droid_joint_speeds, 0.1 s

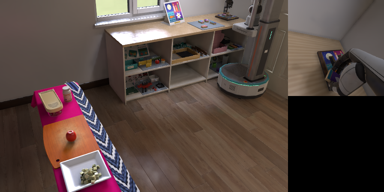R joints -4 5 125 -60 41 76, 574 -48 125, -2 2 -100, 71 -71 -2, 35, tips 21 37 176, 34 93 178, 9 93 178, -15 60 80, -31 60 72. Torso joints 486. Base. Camera -2009 2562 1005, 74 -39 -54, -46 -89 1

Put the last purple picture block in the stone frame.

[0.62, 0.11, 0.00, 0.70, -1.10, -1.32, 0.85, 0.000, 0.000, 0.000, 0.000, 0.000, 0.000, 0.000, 0.000, 0.000, 0.000, 0.000, 0.000, 0.000, 0.000, 0.000, 0.000, 0.000, 0.000, 0.00]
